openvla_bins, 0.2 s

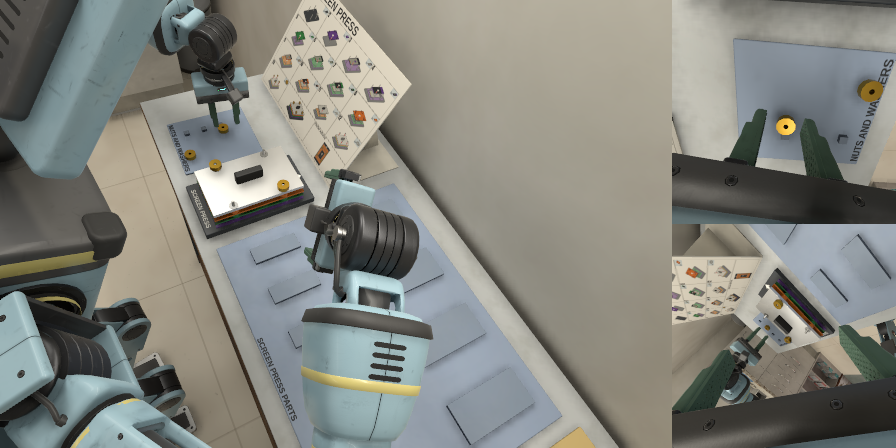R -20 -14 644, -30 -16 94, -26 96 8, 110. L -256 -244 994, -10 54 84, -95 20 -24, 37. Base. Camera 1631, 10 -54 -83

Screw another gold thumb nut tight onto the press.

128 128 128 128 128 128 254 120 121 136 130 114 107 85 128 128 128
